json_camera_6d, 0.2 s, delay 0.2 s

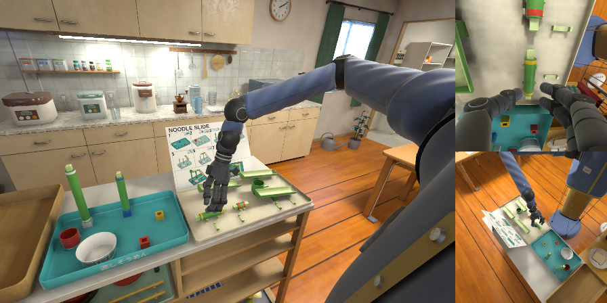R -68 200 776, -28 94 22, 44 33 -84, 30, tips 0 -27 176, 15 26 178, -15 26 178. Base. Camera 595, 5 -90 -44
{"arm": {"position": [-0.068, 0.200, 0.776], "rotation": [0.853, 0.140, 0.502, 0.439, 0.325, -0.837], "gripper": 0.030, "thumb": [0.000, -0.027, 0.176], "index": [0.015, 0.026, 0.178], "middle": [-0.015, 0.026, 0.178]}, "base": [0.000, 0.000, 0.000]}

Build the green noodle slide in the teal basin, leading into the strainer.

{"arm": {"position": [-0.066, 0.211, 0.783], "rotation": [0.871, 0.115, 0.478, 0.435, 0.271, -0.858], "gripper": 0.030, "thumb": [0.000, -0.026, 0.176], "index": [0.015, 0.026, 0.178], "middle": [-0.015, 0.025, 0.178]}, "base": [0.000, 0.000, 0.000]}
